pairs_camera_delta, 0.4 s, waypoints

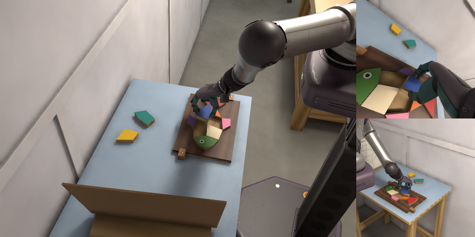R 98 -23 1232, -1 71 71, -92 -29 28, 39, tips 15 20 124, 23 74 125, 6 73 125, -10 43 56, -22 42 51. Base. Camera 909, 1 -71 -71

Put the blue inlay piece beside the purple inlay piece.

position x=-1 y=+4 z=+5 grip=-15 thumb thumb_x=+0 thumb_y=+17 thumb_z=-4 index index_x=-1 index_y=-9 index_z=-1 middle middle_x=+0 middle_y=-9 middle_z=-2 ring ring_x=+0 ring_y=+0 ring_z=+0 little little_x=+1 little_y=-1 little_z=+1 | base forward=+0 left=+0 turn_left=+0.0
